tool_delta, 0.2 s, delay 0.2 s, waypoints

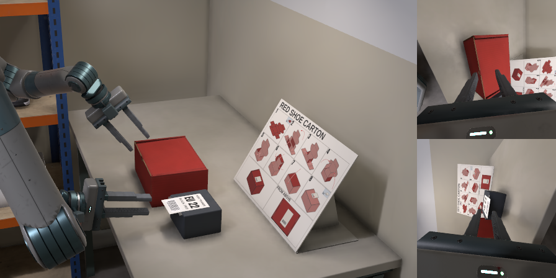R -146 804 1330, 91 19 36, -18 98 -6, 30. L -194 736 1589, 56 81 18, 77 -59 24, 52. Base. Camera 898, 1 42 91, 100 -3 0

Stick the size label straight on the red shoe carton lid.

R500502522500500500500 L500500500501500500474 B501500500
